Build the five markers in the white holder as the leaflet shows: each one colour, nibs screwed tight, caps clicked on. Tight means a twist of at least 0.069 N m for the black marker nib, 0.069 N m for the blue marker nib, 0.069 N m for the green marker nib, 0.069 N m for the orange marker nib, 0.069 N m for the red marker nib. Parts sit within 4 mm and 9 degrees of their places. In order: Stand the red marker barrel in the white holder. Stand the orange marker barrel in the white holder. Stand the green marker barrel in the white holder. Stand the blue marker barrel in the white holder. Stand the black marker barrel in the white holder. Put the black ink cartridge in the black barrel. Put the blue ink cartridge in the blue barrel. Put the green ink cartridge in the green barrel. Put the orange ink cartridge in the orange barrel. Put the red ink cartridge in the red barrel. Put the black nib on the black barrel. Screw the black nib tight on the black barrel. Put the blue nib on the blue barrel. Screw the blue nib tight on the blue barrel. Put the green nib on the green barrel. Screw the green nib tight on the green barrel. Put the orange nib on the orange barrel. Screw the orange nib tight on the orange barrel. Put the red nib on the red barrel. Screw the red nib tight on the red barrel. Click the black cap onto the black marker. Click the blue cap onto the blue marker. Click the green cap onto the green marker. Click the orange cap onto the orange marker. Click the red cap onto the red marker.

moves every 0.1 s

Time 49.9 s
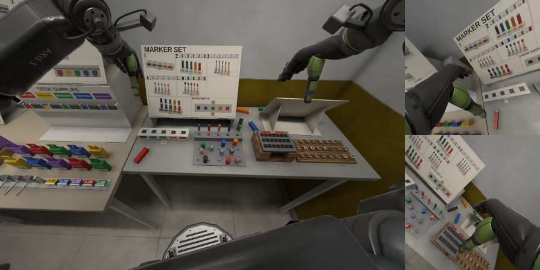C549 R567553339499600500478500598096t515488623i521606624m504606625r487607622l472604602e623549280 L448555352500600499521499402096t515512623i521394624m504394625r487393622l472396602e398537283

R499499499 L499499499
B500499503
B499497512
B498494523
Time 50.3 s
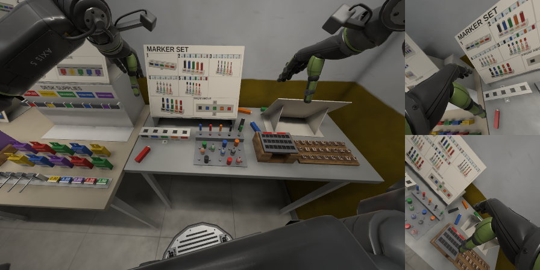C549 R567553339499600500478500598096t515488623i521606624m504606625r487607622l472604602e624549279 L448555352500600499521499402096t515512623i521394624m504394625r487393622l472396602e399537284

B497491534
B497489544
B497487554
B496484562
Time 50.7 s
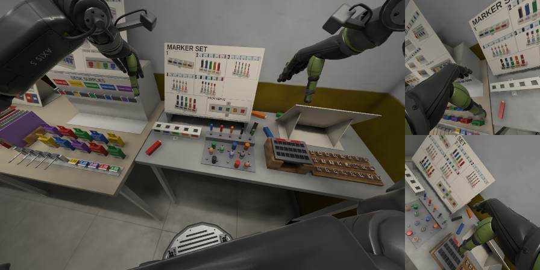C549 R567553340499600500478500598096t515488623i521606624m504606625r487607622l472604602e624549277 L448555352500600499521499402096t515512623i521394624m504394625r487393622l472396602e399537285

B496483567
L500499498 B495482573
B495481575
R499498498 B495480577
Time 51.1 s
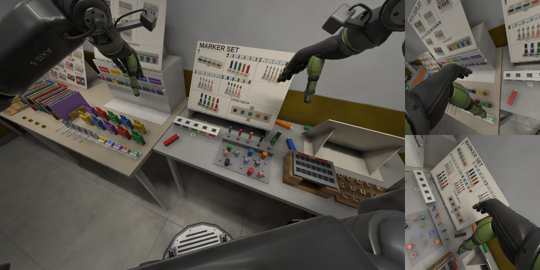C549 R567553340499600500478500598096t515488623i521606624m504606625r487607622l472604602e624549277 L448555352500600499521499402096t515512623i521394624m504394625r487393622l472396602e399537286

B496481575
B496482573
B496483568
B496484562
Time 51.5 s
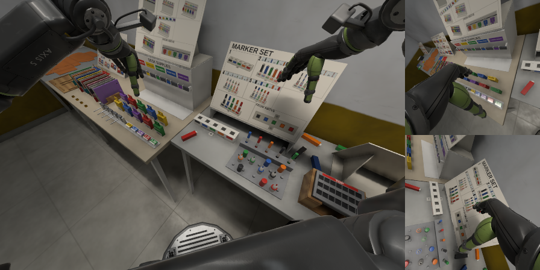C549 R567553340499600499478500598096t515488623i521606624m504606625r487607622l472604602e624549277 L448555352500600499521499402096t515512623i521394624m504394625r487393622l472396602e399537285

B496486556
B496488547
B497491536
B498494525
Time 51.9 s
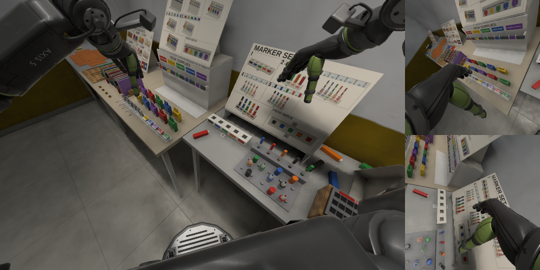C549 R567553339499600500478500598096t515488623i521606624m504606625r487607622l472604602e623549279 L448555352500600499521499402096t515512623i521394624m504394625r487393622l472396602e398537284

B499497514
hold
hold
hold
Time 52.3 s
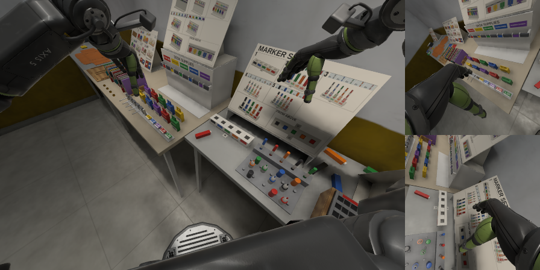C549 R567553339499600500478500598096t515488623i521606624m504606625r487607622l472604602e623548280 L448555352500600499521499402096t515512623i521394624m504394625r487393622l472396602e398537283

hold
hold
Ri499500500m500495500r500499500
Ri497500500m500471496r500482501l500495503
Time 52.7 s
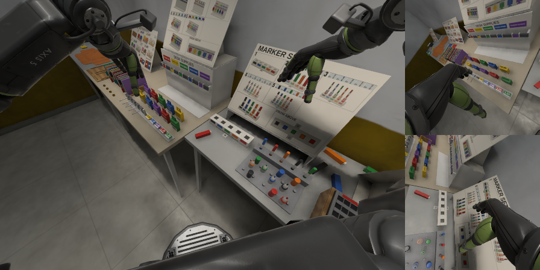C549 R567553339499600500478500598096t515488623i521606624m504603625r487606622l472604602e623549280 L448555352500600499521499402096t515512623i521394624m504394625r487393622l472396602e398537283

Ri495500500m501447477r501452490l503467506
Ri495500500m502448460r502438461l507440489
Rm502469456r502457449l507443460
Rm501489472r501483462l502471455
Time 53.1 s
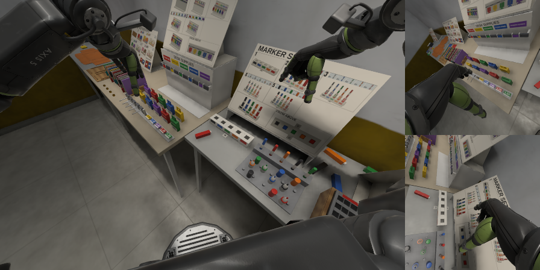C549 R567553339499600500478500598072t515488623i515605624m506545581r489541578l478538580e623549280 L448555352500600499521499402096t515512623i521394624m504394625r487393622l472396602e398537283

Rr501498481
Rm500499496l500501489
Rr500500495l501500495
Rr500500498l501500497
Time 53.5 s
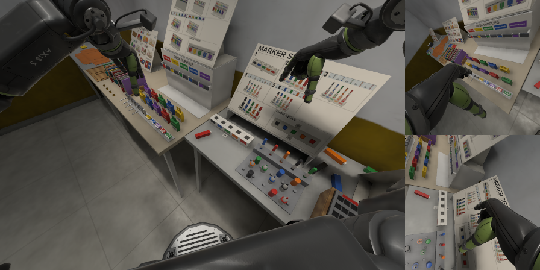C549 R567553339499600500478500598072t515488623i515605624m506543574r490540567l478539561e623549280 L448555352500600499521499402096t515512623i521394624m504394625r487393622l472396602e398537283

hold
hold
R490508502500499501500t500507502i500488502
R480518506499499502500t500512502i500483502
R471528510499498504500t500511501i500485501
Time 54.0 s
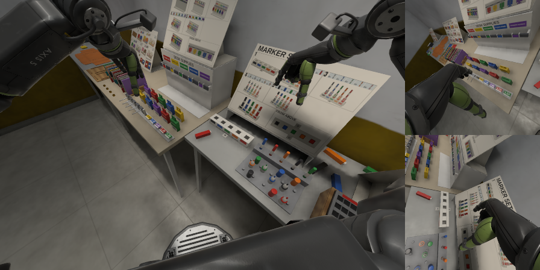C549 R563557341498600499477501597060t515494625i515594626m506543574r490540566l479539560e623549282 L448555352500600499521499402096t515512623i521394624m504394625r487393622l472396602e398537283

R464534513499497505500t500511500i500489500
R462537514498497506500t500509500i500489500
R462537514499497506500t500510500i500489500
R462537513499497506500t500510500i500489500
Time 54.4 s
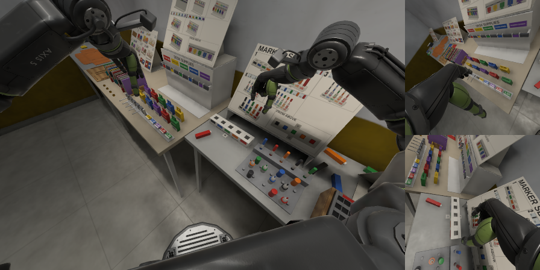C549 R547573347490599496473501596040t515507625i515580626m506543574r490540566l479539560e619555288 L448555352500600499521499402096t515512623i521394624m504394625r487393622l472396602e399537283

R462537513499496507500t500509500i500495500
R462537514499497507500t500509500i500494500
R462538514498497507500t500509500i500495500
R462538514499497506500t500499499i500497499e481517518
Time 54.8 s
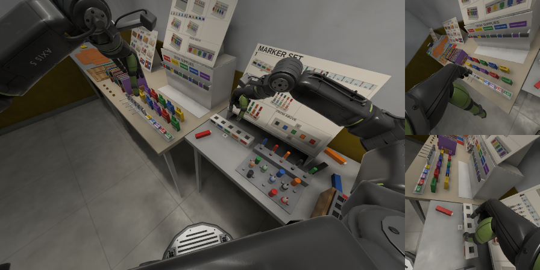C549 R530591353480598491467502594024t515518625i515572626m506543574r490540566l479539560e612563296 L449555352500600499521499402096t515512623i521394624m504394625r487393622l472396602e399537283

R463538514499497506500t500508498i501488497m500501499r500500498l500500499
R463537514499497506500t500505500i500499500m500501500r500500499l501500500
R464537513499497506500t500509499i500494499l500500499
R470533511499497505500t501516496i501487496m500500497r500501498l500500498
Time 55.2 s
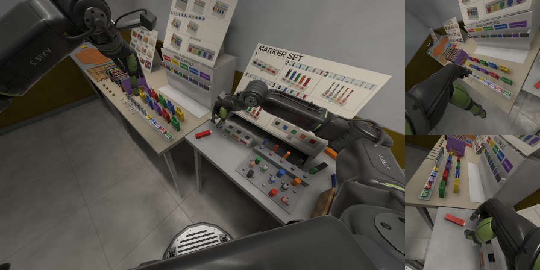C549 R513608359472595487462501593016t515524624i516567625m506544574r490540565l479539559e602572303 L449555352500600499521499402096t515512623i521394624m504394625r487393622l472396602e399537283

R477526508500498504500t500499500i500503500m500500501r500500501l500500501
R486517504i499508502
R493510501500500501500m500500502
R498504500
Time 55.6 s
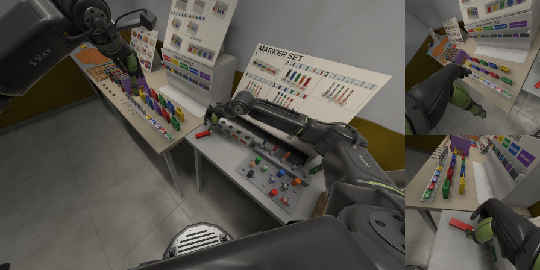C549 R506617361469594486461501592017t515525624i515569625m506544574r490540566l479539560e597577305 L449555352500600499521499402096t515512623i521394624m504394625r487393622l472396602e399537282

hold
hold
hold
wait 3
R499497499
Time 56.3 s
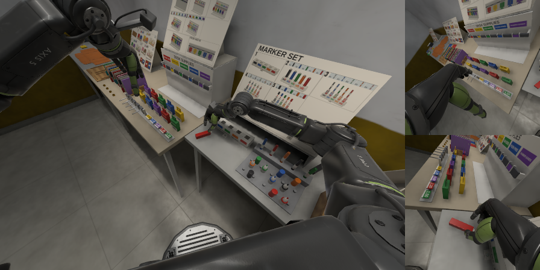C549 R506617362468594486461501592018t515523624i515569625m506544574r490540566l479539560e597577305 L449555352500600499521499402096t515512623i521394624m504394625r487393622l472396602e399537283

hold
hold
hold
R498509498
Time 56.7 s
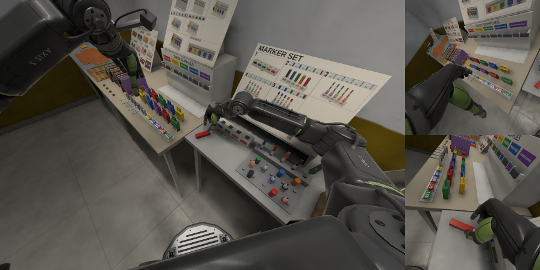C549 R506617362468594486461501592018t515523624i515569625m506544574r490540566l479539560e596577306 L449555352500600499521499402096t515512623i521394624m504394625r487393622l472396602e399537283

R497520497501500501500
R497521497
R498516498500501500500t500505500i500495500
R498510499
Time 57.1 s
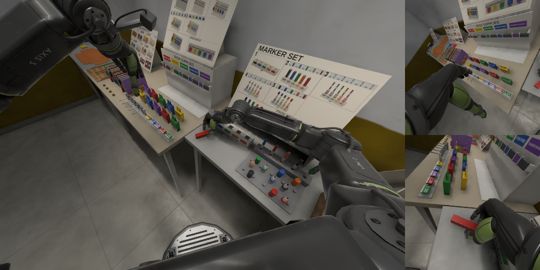C549 R505625361468594487461500592017t515524624i515569625m506544574r490540566l479539560e596581304 L449555352500600499521499402096t515512623i521394624m504394625r487393622l472396602e399537283

R498505498i500495500
Rt500504500i500495500
Ri500495500
Rt500503500i501495500
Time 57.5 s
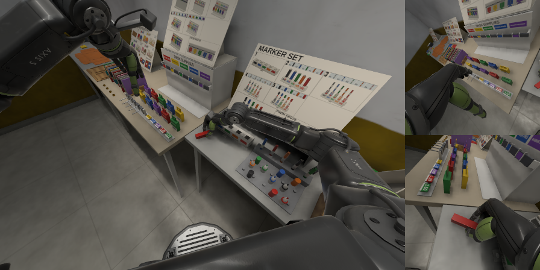C549 R504627361468594486461500592009t515529624i515563626m506544574r490540566l479539560e595582304 L449555352500600499521499402096t515512623i521394624m504394625r487393622l472396602e399537283

Rt500501500i501497499
Rt500506499i501493498m500500499r500500499l500500499
Rt501511497i501489496m500500497r500500497l501500497
R501497499t501513496i501488496
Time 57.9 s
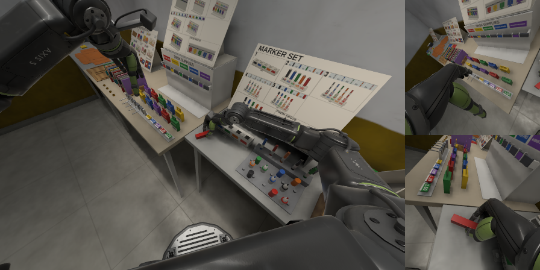C549 R504627361468594486461500592008t515530624i516560625m506544573r490540565l479539559e595582304 L449555352500600499521499402096t515512623i521394624m504394625r487393622l472396602e399537283

R505488499502499497500t501514496i502487496m500500497r500500497l501500497
R511479497505497492500m500500497r500500497l501500497
R519476493509494484500m500500497r500500497
R527478490513492477500m500500497r500500497l500500498
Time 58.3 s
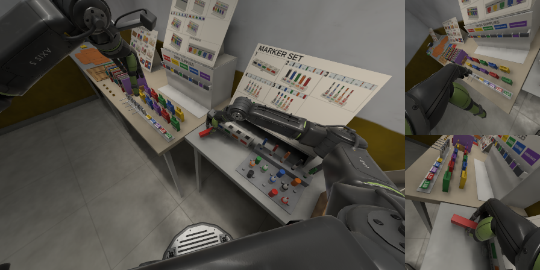C549 R510620360481598493457498590007t515530624i516560625m506544569r490540561l479539555e598577305 L449555352500600499521499402096t515512623i521394624m504394625r487393622l472396602e399537282

R530480488515491473500m500500497r500500497l500500498e509478501
R530483488515491472500e509481500
R530484488515491473500m500500497r500501498l500501498e507485499
R530486487515491473500e508488497
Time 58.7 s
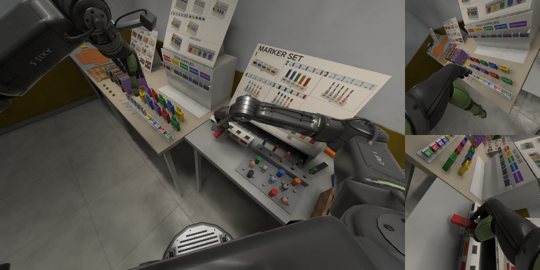C549 R523613356516598513446498584007t515530624i516560625m506544566r490540559l479539553e602569304 L449555352500600499521499402096t515512623i521394624m504394625r487393622l472396602e399537283

R531486487515491472500i502488496m500500497r500501498e508490496
R530488487515492472500e507492496
R530489488515492472500t502513496m500501498r499501499l500501499
R530491488514491473500
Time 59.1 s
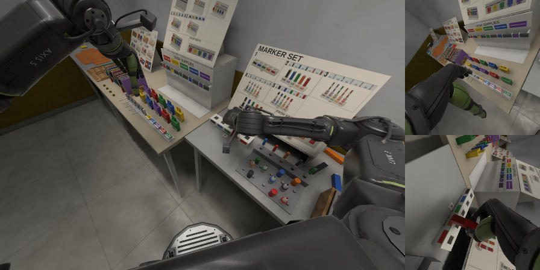C549 R540607352553574542434505575007t515530624i516560625m507544563r490541557l479541552e606565302 L449555352500600499521499402096t515512623i521394624m504394625r487393622l472396602e399537283

R526494489512493478500
R521497491510495482500r500502499
R513500495506496488500
R507502497503498493500
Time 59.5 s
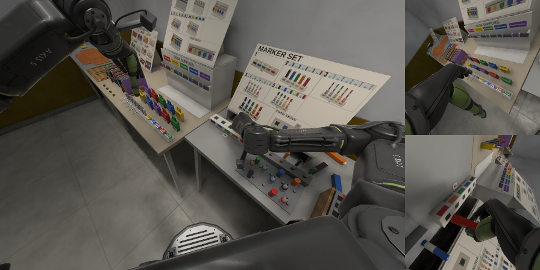C549 R550605349565550557429513570007t516531624i516560625m507545562r490543556l478541551e610565297 L449555352500600499521499402096t515512623i521394624m504394625r487393622l472396602e399537283

hold
R500499498501500499500
hold
R499499499
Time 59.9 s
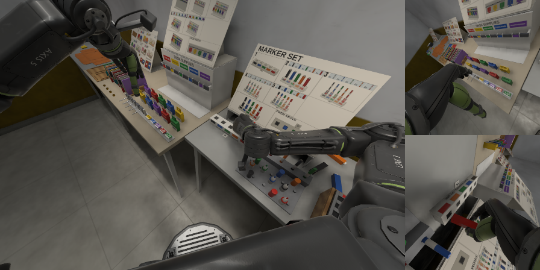C549 R551605349566547558429514569007t516531624i516560625m507545562r490543556l478541551e610566297 L449555352500600499521499402096t515512623i521394624m504394625r487393622l472396602e399537283

hold
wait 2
R499500499
R499502499
R499504500499501500500
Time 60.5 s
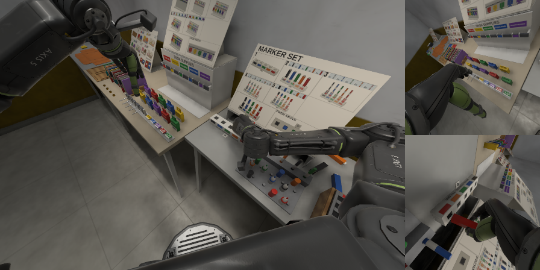C549 R550606349566547558430514570007t516531624i516560625m507545562r490543556l478541551e610566297 L449555352500600499521499402096t515512623i521394624m504394625r487393622l472396602e399537283

R499505500
R499504500500501500500
R499503499
R500502500
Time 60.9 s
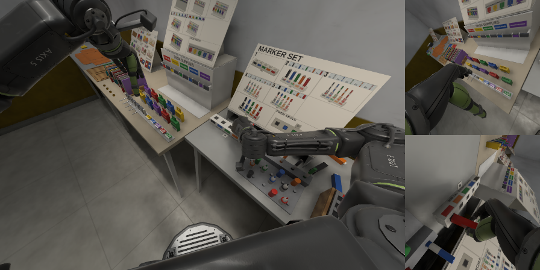C549 R550608349567548557430514570007t516531624i516560625m507545562r490543556l478541551e609567298 L449555352500600499521499402096t515512623i521394624m504394625r487393622l472396602e399537283

R502500502
R503499503
R500498503
R497499503
